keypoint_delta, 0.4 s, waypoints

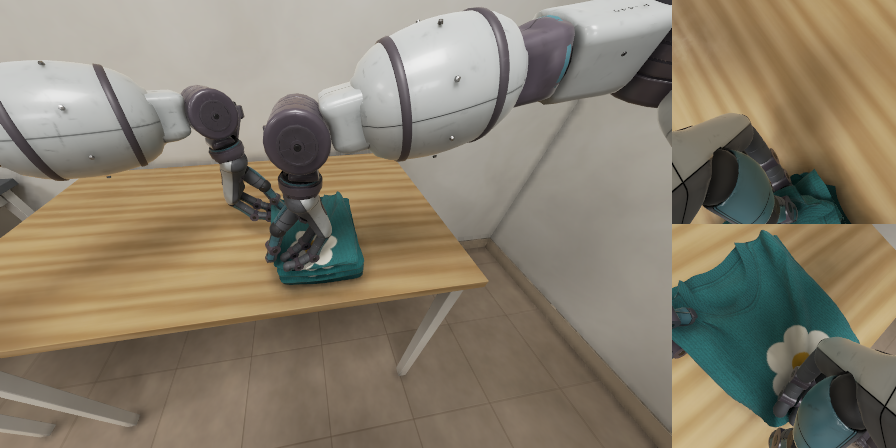R -110 353 296, -60 76 -25, 69 65 30, 14, tips 21 41 153, 30 75 155, 6 75 154. L -156 361 465, 70 71 9, 70 -71 8, 0, tips 21 -46 154, 28 -67 155, 4 -64 155. Base. Head -10 42. Camera 1250, 0 67 74, 100 0 0

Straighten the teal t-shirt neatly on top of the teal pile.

R499500505497497500503503502t500500500i500503501m501500500 L501500506503496500497502499t505460482i501525488m503514493 B500500500 E499500
